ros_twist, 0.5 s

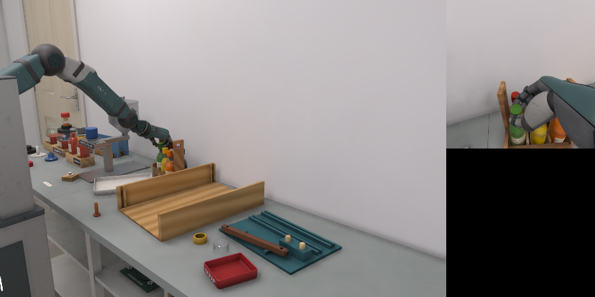R 84 -757 147, 49 -45 -74, -68 -74 0, 18, tips 15 28 124, 24 61 126, 6 61 125. Base. Camera -1130 279 555, 62 -74 -26, -77 -64 0

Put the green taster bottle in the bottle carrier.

twist: {linear: {x: 0.001, y: 0.000, z: -0.017}, angular: {x: 0.00, y: 0.00, z: 0.00}}
gripper: {position: 0.003}
thumb: {thumb_x: 0.000, thumb_y: 0.003, thumb_z: 0.000}
index: {index_x: 0.000, index_y: 0.000, index_z: 0.000}
middle: {middle_x: 0.001, middle_y: 0.002, middle_z: 0.000}
cmd_vel: {linear: {x: 0.000, y: 0.000}, angular: {z: 0.000}}
